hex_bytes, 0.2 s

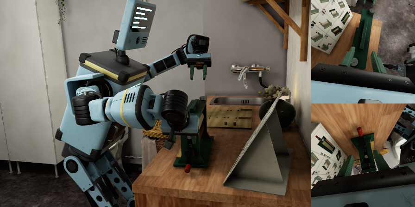R 75 340 984, 16 71 69, -97 -2 24, 55. L 181 190 1400, -18 71 -69, -97 0 25, 45. Base. Camera 1381, -1 21 98, 100 6 0

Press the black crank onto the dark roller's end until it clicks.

done
